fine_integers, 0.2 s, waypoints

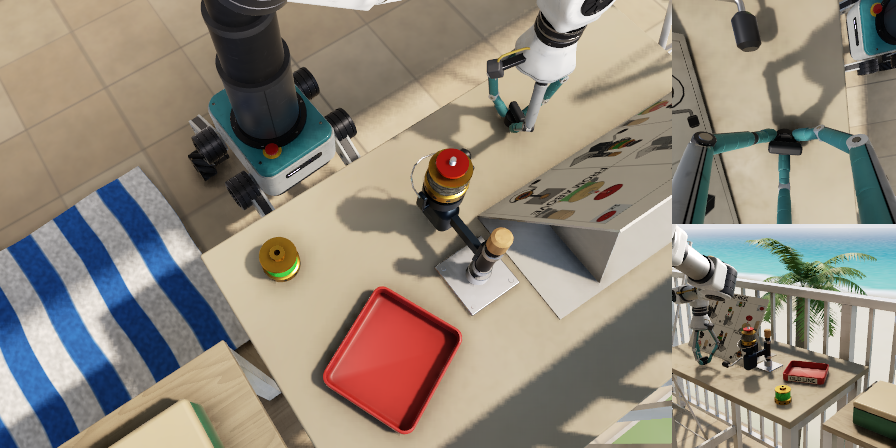R 523 208 25, -1 0 -100, -73 69 0, 22, tips 0 -17 197, 14 10 198, -16 10 198. Camera 761 -292 796, -32 19 -93, 60 80 -4
52256,20819,2520,12386,-28793,-5,2241,0,-1651,19687,1430,989,19761,-1616,986,19813

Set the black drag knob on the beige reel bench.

52279,20831,1114,12393,-28845,-20,4654,0,1657,18289,-3026,-1688,17090,3184,-1904,16819
